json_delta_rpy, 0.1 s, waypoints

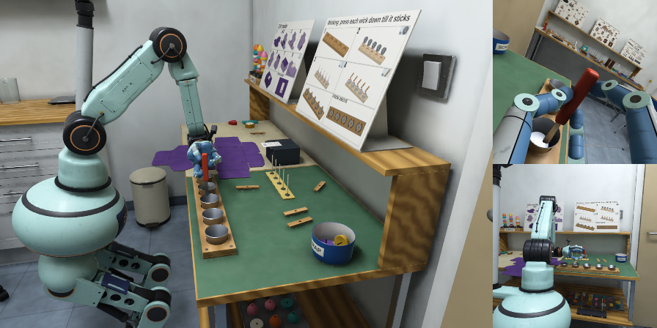R 317 -163 139, 0 -100 3, -100 0 -1, 27, tips 0 -11 147, 22 15 148, -22 15 148. Base. Camera 249 -1063 503, 19 91 -38, 98 -21 -1

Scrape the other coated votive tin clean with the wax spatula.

{"arm": {"position": {"x": -1.5, "y": 62.9, "z": 21.3}, "rotation": {"roll": -0.2, "pitch": 0.1, "yaw": 0.0}, "grip": 0.09, "thumb": {"thumb_x": 0.0, "thumb_y": 18.4, "thumb_z": -11.6}, "index": {"index_x": -5.8, "index_y": -14.5, "index_z": -4.5}, "middle": {"middle_x": 4.1, "middle_y": -14.5, "middle_z": -3.6}}, "base": {"forward": 0.0, "left": 0.2, "turn_left": 0.0}}
